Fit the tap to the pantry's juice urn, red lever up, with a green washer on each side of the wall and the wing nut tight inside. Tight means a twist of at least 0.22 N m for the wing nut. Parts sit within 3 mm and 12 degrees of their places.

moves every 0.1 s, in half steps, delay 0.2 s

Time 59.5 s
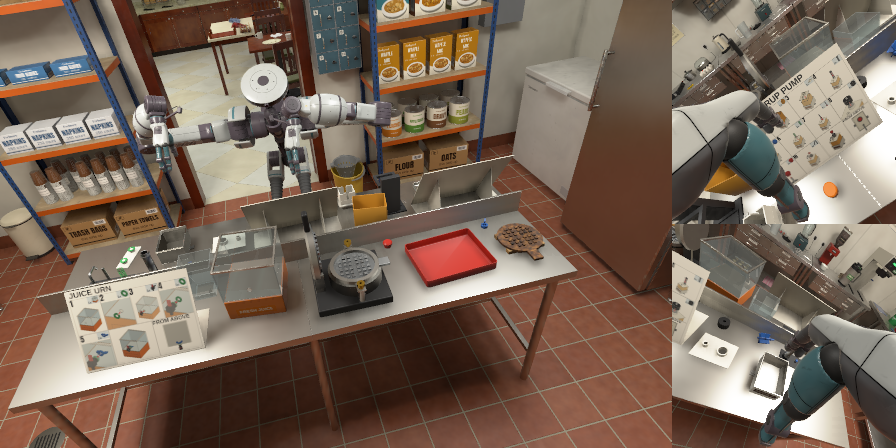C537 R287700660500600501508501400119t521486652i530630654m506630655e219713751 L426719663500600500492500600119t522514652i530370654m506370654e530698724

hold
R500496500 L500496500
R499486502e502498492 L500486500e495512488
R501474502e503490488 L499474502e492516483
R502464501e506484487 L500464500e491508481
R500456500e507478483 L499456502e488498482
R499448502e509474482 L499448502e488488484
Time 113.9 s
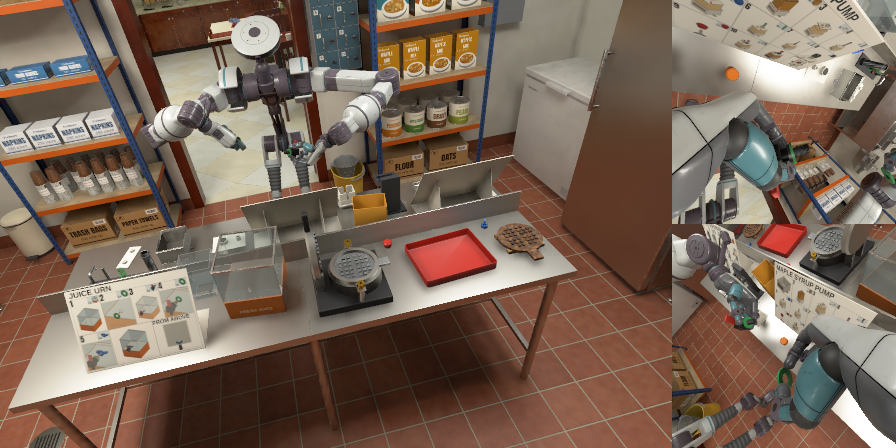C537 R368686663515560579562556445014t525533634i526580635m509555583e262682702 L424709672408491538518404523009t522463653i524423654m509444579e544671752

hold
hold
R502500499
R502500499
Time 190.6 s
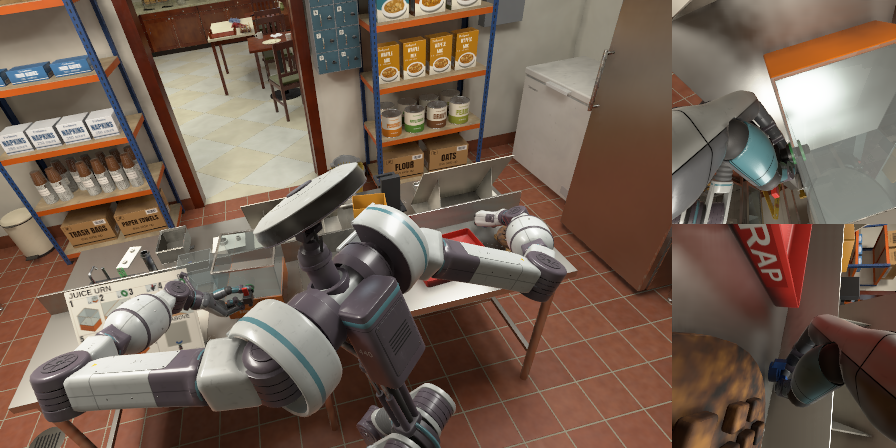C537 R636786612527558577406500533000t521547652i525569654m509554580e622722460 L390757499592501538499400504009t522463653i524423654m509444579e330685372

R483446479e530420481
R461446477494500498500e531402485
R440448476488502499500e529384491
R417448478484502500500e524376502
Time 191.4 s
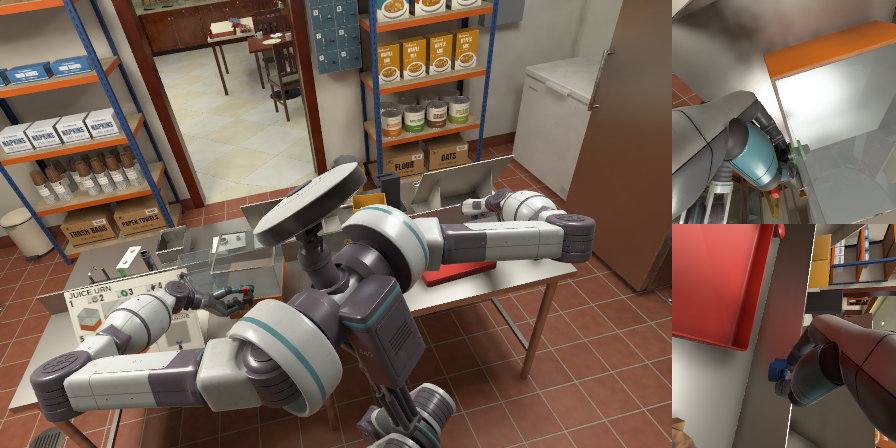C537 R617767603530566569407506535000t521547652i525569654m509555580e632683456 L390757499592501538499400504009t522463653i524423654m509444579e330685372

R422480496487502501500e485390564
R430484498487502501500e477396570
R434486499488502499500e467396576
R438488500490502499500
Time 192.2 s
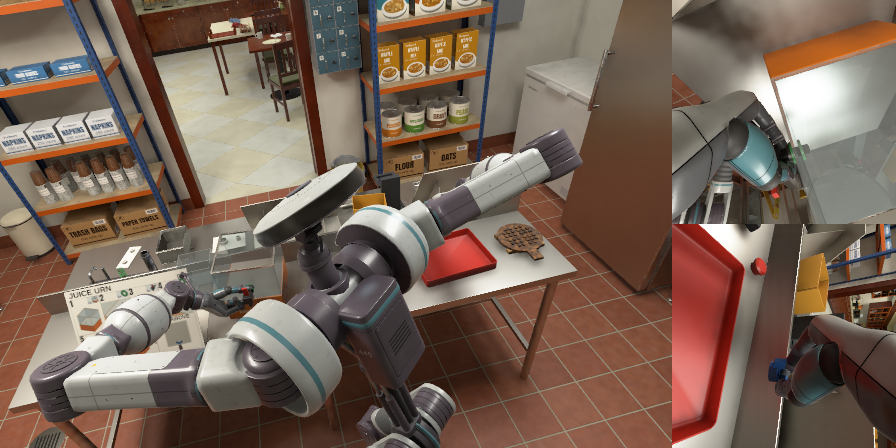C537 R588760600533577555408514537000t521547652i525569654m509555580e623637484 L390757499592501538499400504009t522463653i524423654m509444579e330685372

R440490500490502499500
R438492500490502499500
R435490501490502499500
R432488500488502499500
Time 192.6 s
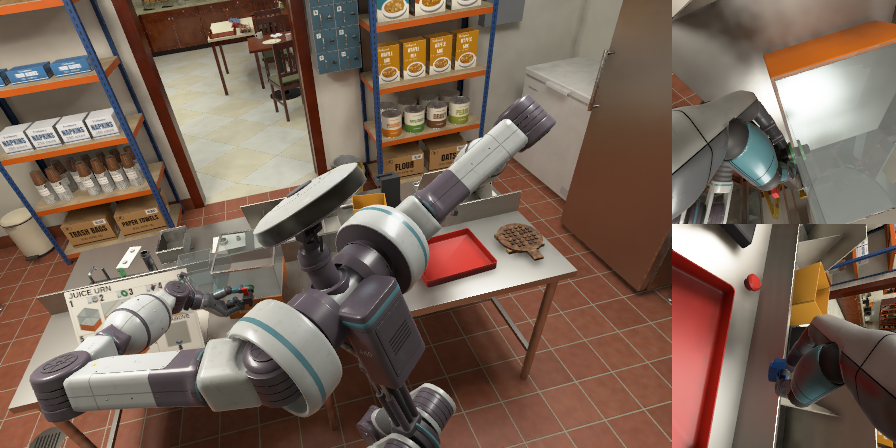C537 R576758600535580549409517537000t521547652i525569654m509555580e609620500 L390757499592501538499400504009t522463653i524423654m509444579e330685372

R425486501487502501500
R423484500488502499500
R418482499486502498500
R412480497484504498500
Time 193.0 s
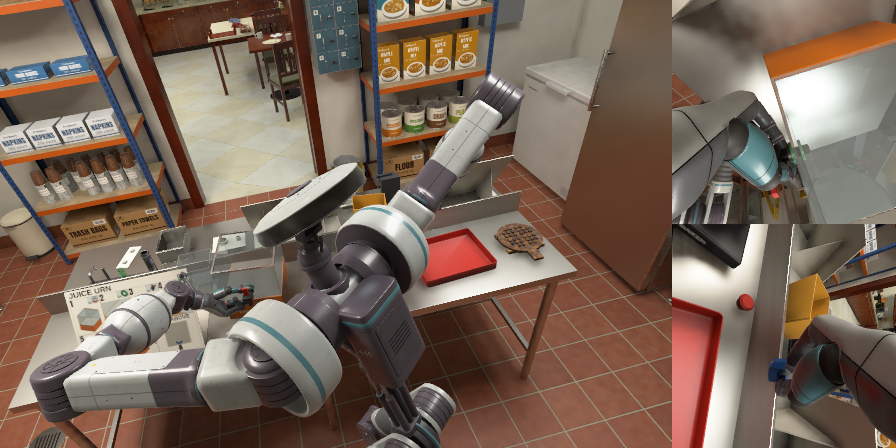C537 R562756600536584541410520538000t521547652i525569654m509555580e593608514 L390757499592501538499400504009t522463653i524423654m509444579e330685372

R401478498484504500500
R391474496482504499500
R385472496482504499500
R383472496482504499500
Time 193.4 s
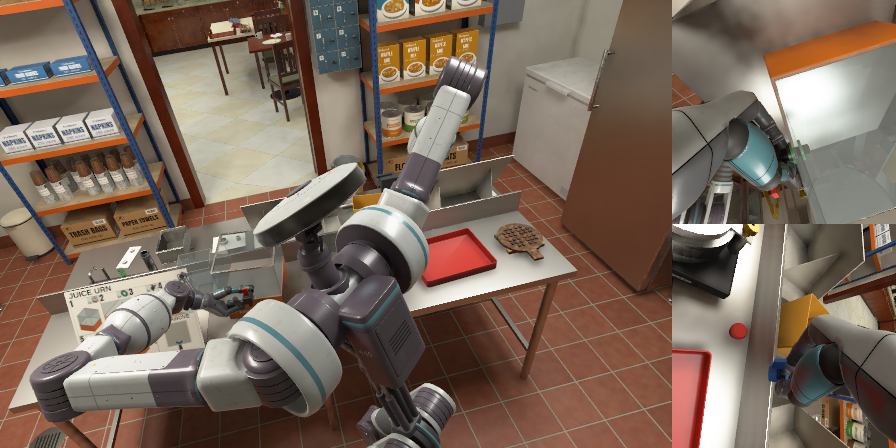C537 R543752599538587531411526537000t521547652i525569654m509555580e572598525 L390757499592501538499400504009t522463653i524423654m509444579e330685372

R384474494481504501500
R388470495479504501500e430480512
R392464492480504499500e457488505
R397458491482504499500e487496501
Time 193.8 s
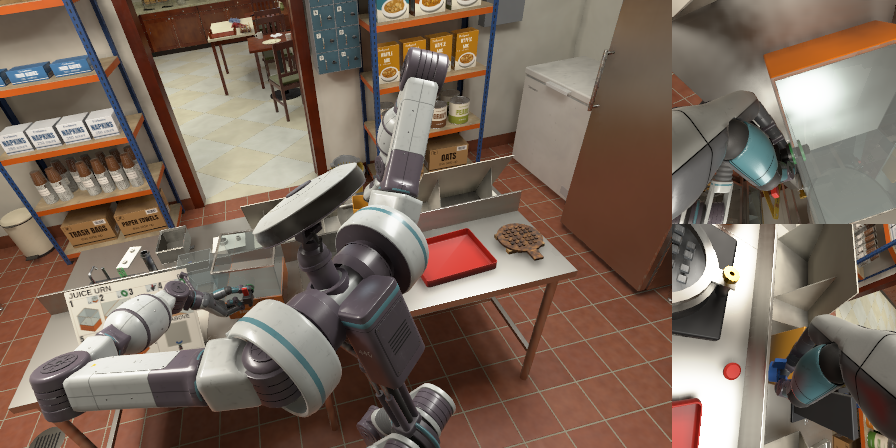C537 R519747597540590518412531536000t521547652i525569654m509555580e549590531 L390757499592501538499400504009t522463653i524423654m509444579e330685372

R400450486484504500500e515502498
R404440481484504500500e538510498
R409434478484504500500e552520499
R412430474482504499500e558534507
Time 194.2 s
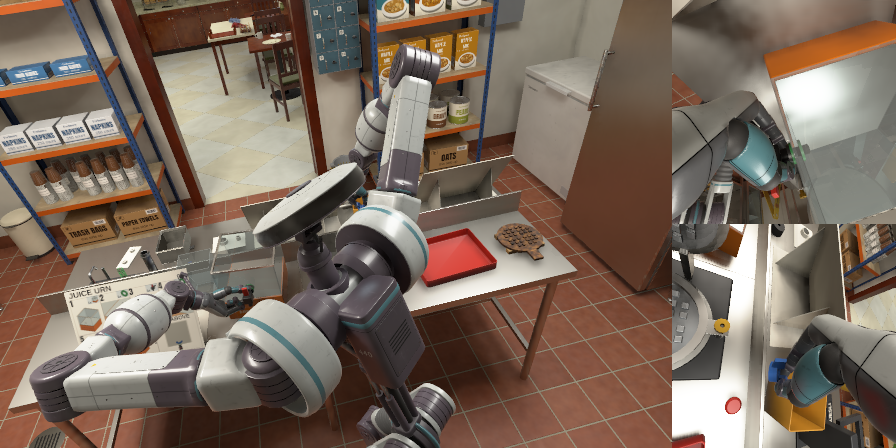C537 R498738594541591505414537534000t521547652i525569654m509555580e543588532 L390757499592501538499400504009t522463653i524423654m509444579e330685372

R414430473482504499500e546536514
R412428474482504499500e530536520
R410432472482504499500
R407436469482504499500e481516524
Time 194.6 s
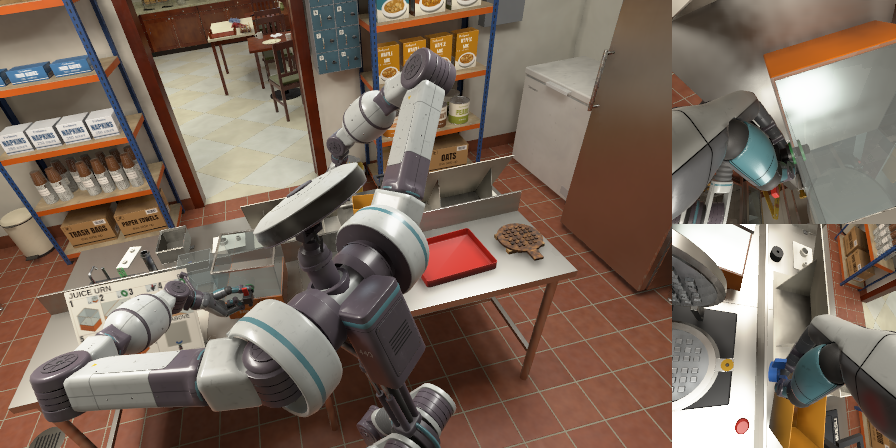C537 R480723588542590493415542532000t521547652i525569654m509555580e552593532 L390757499592501538499400504009t522463653i524423654m509444579e330685372

R406442465484504500500e476518529
R405448462484504500500
R405454460484504500500e460522533
R402456457482504499500e452520533
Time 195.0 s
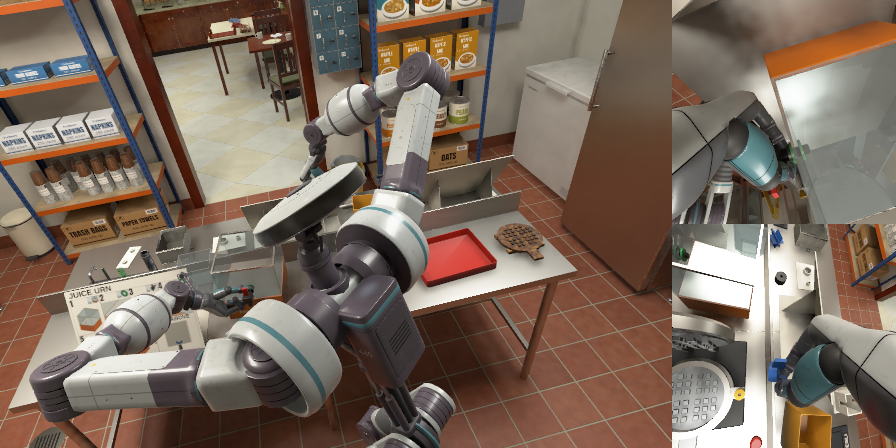C537 R461710580543589482416546529000t521547652i525569654m509555580e550596537 L390757499592501538499400504009t522463653i524423654m509444579e330685372

R400458457482504499500e453528537
R400458457484504500500e444518531
R403464453484504500500e446524533
R406468448484504500500e442526532
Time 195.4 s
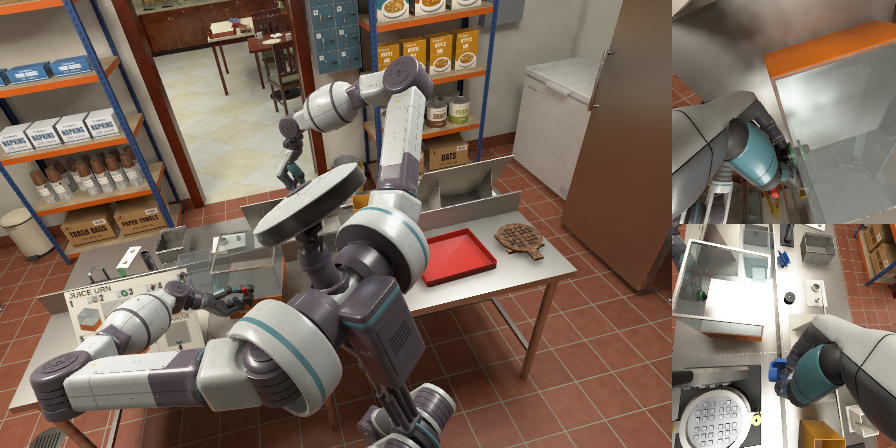C537 R441701571543585470418551525000t521547652i525569654m509555580e540600543 L390757499592501538499400504009t522463653i524423654m509444579e330685372

R408480442484504500500e444532533
R410492435485504500500e444536533
R411500429485504500500e442538532
R414506425485504500500e440538530
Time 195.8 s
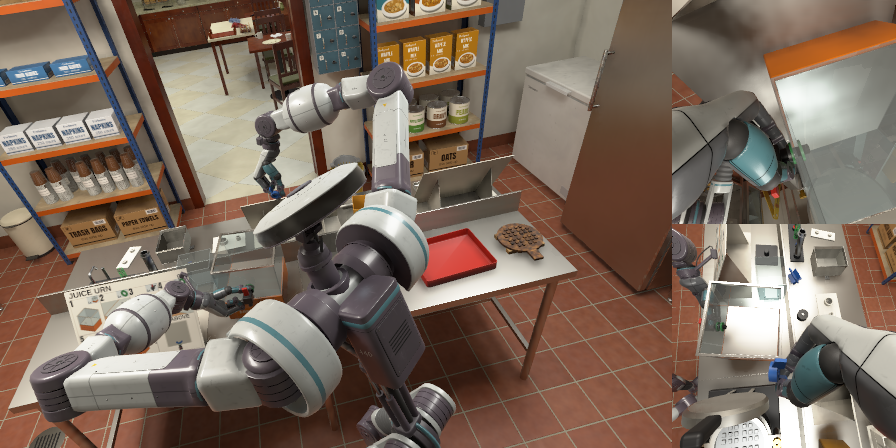C537 R422695560543581461419554522000t521547652i525569654m509555580e528605549 L390757499592501538499400504009t522463653i524423654m509444579e330685372

R417512422484504500500e438542529
R420518421484504500500e437544527
R428528421487504501500e444546524
R436540421491502502500e443540518
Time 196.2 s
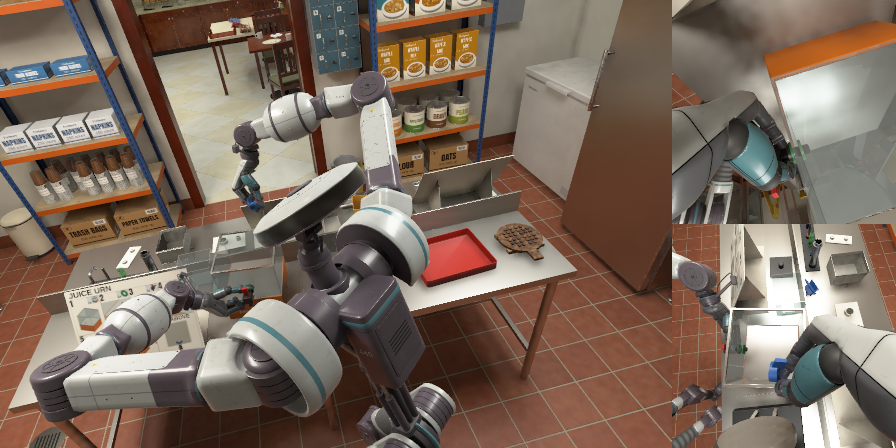C537 R405696544543576452420557518000t521547652i525569654m509555580e515612555 L390757499592501538499400504009t522463653i524423654m509444579e330685372

R446554417e448542517
R452562417498502501500e446528508
R468550440
R487524472
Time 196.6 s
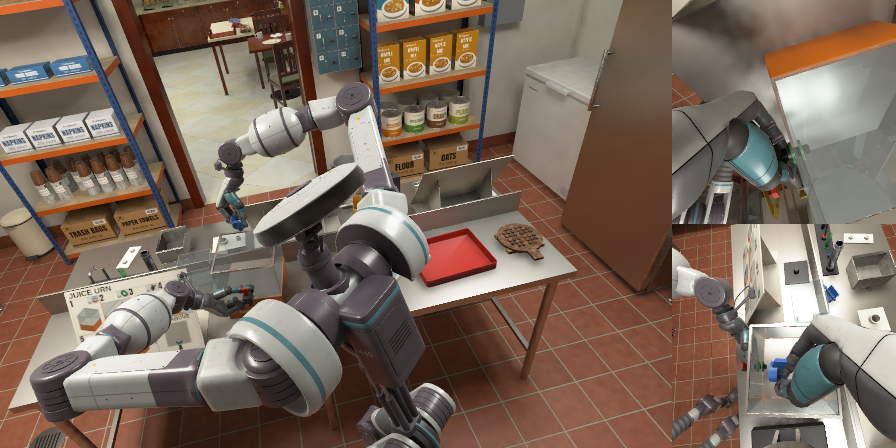C537 R392704527543573448420558516000t521547652i525569654m509555580e503620559 L390757499592501538499400504009t522463653i524423654m509444579e330685372

R499506496
hold
hold
Lt504479493
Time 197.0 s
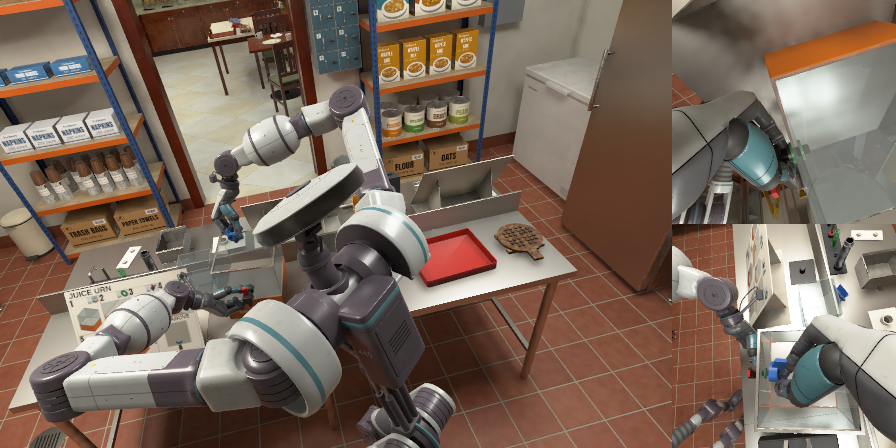C537 R389709522542573447420558516000t521547652i525569654m509555580e497622559 L390757499592501538499400504009t522463653i524423654m509444579e330685372

hold
R498500499
hold
hold
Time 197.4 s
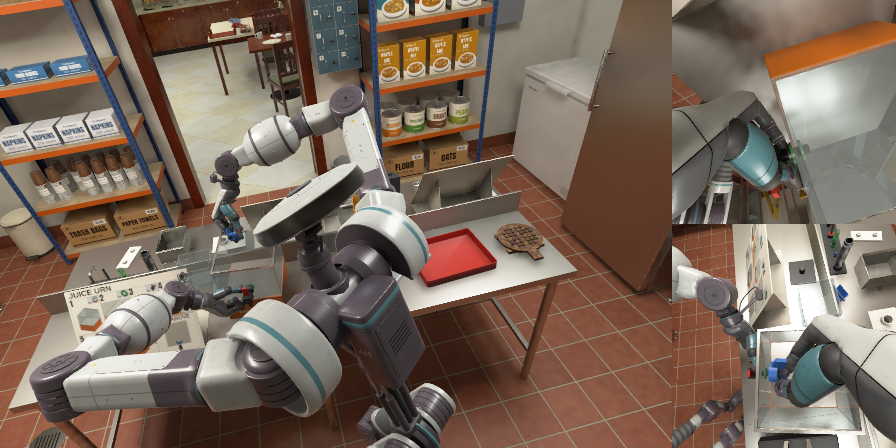C537 R389709522542573447420558516000t521547652i525569654m509555580e497622559 L390757499592501538499400504009t522463653i524423654m509444579e330685372

R502540499499498502500
R505578495497494503500
R510602494497492503500
R509598496497492503500
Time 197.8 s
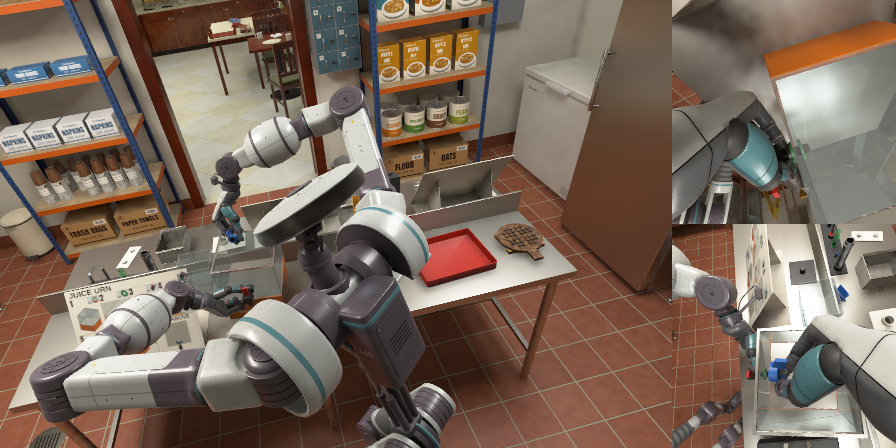C537 R390714521542574447419557516000t521547652i525569654m509555580e497623560 L390757499592501539499400504009t523463652i524423654m509444579e330685372

R509594496497494503500
R508592494497494503500
R505584495499496504500
R505576495499496504500
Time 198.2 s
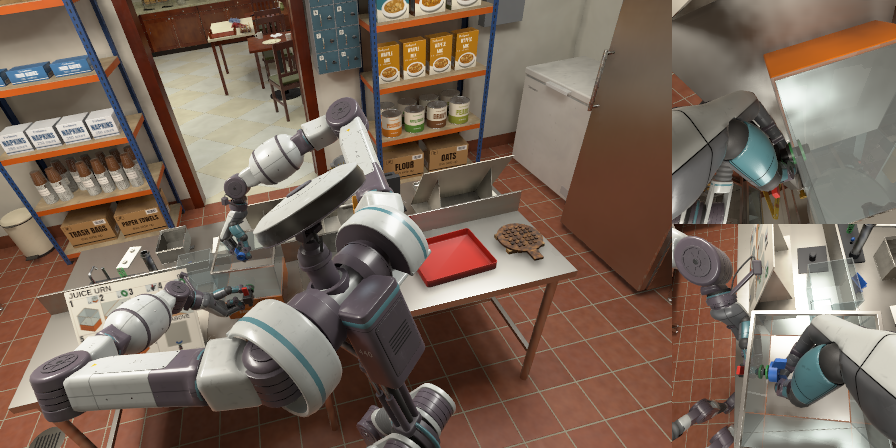C537 R391734520544573448418556510000t521547652i525569654m509555580e494632563 L390757499592501538499400504009t523463652i524423654m509444579e330685372

R505564497
R503558497
R501552498
R499550498
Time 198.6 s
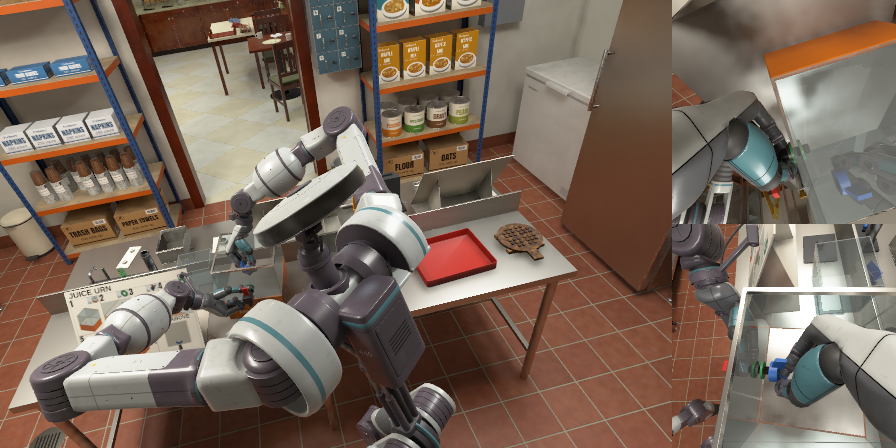C537 R392748519544573448417555507000t521547652i525569654m509555580e491640565 L390757499592501538499400504009t522463652i524423654m509444579e330685372

R501550498
R499546498
R501530498
hold
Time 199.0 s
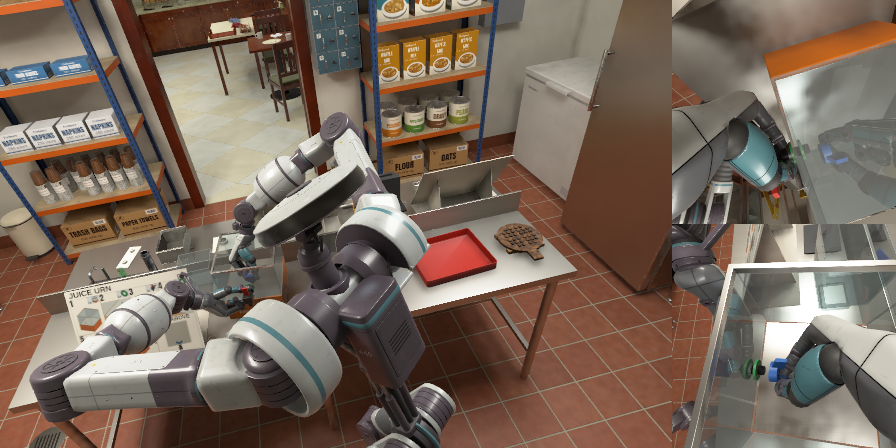C537 R392759519544574448417555507000t521547652i525569654m509555580e488645566 L390757499592501538499400504009t522463652i524423654m509444579e330685372

hold
hold
Lt502479494
hold
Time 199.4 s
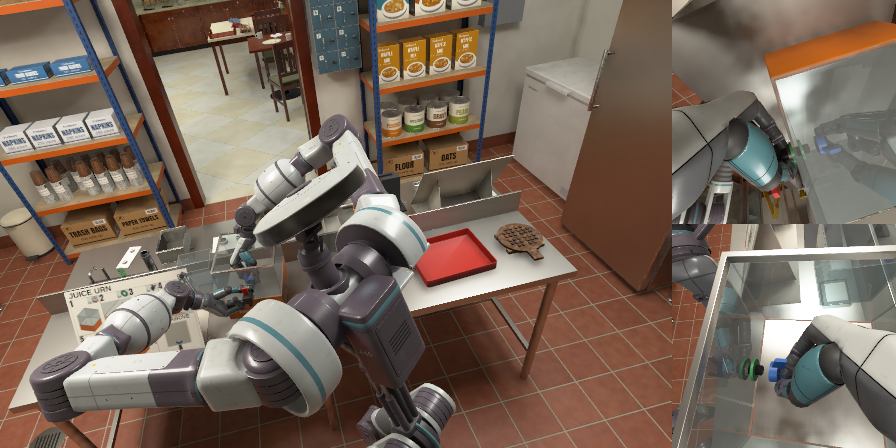C537 R392761519543574448416554507000t521547652i525569654m509555580e486647566 L390757499592501538499400504009t523463652i524423654m509444579e330685372

hold
hold
R502500501
hold
hold
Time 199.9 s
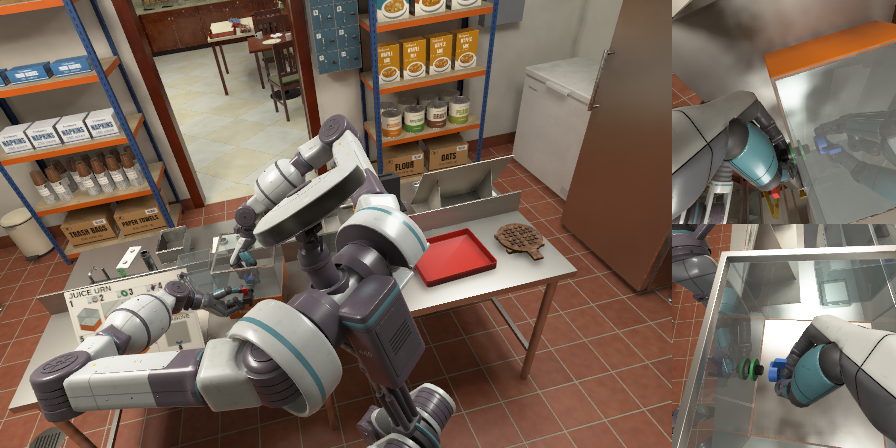C537 R392761519543574448416554507000t521547652i525569654m509555580e486647566 L390757499592501538499400504009t522463653i524423654m509444579e330685372

hold
R499500498
R500500492
R499500489498502499500
R499500487
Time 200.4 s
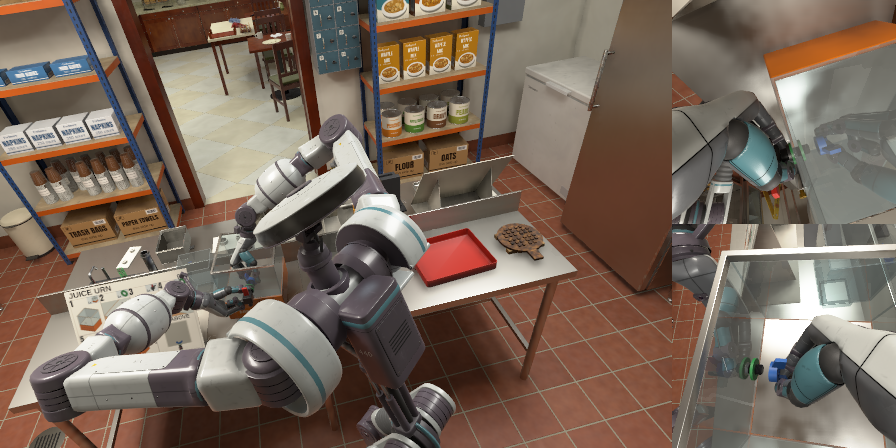C537 R393761519543574448416554507000t521547652i525569654m509555580e487647566 L390757499592501538499400504009t522463653i524423654m509444579e330685372

R499500487
R501500488
R501500490
R501500490
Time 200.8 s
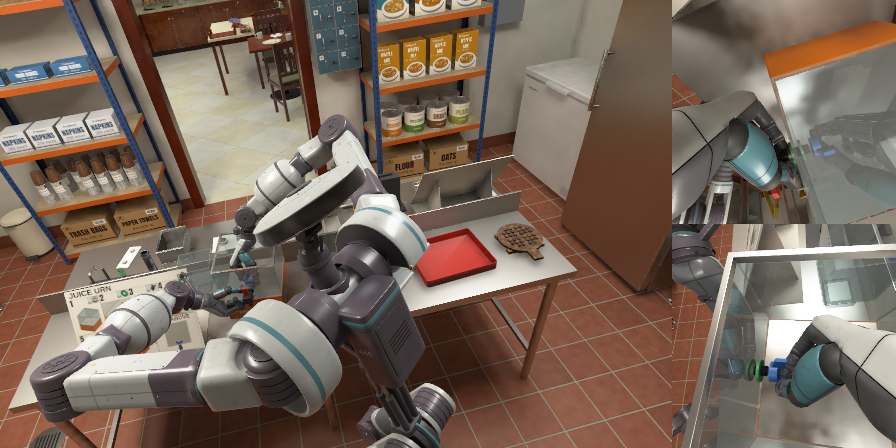C537 R393761516543573447417555507000t521547652i525569654m509555580e486646565 L390757499592501538499400504009t522463653i524423654m509444579e330685372

R501500488
R501500488
R501500488
R501500488
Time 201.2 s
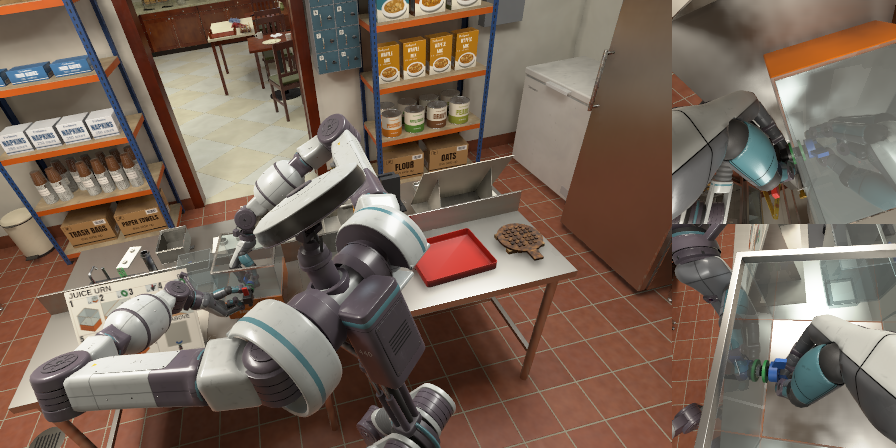C537 R393761514543573447417555508000t521547652i525569654m509555580e485646565 L390757499592501538499400504009t522463653i524423654m509444579e330685372

R501500490
R500500500 L500500500
hold
hold
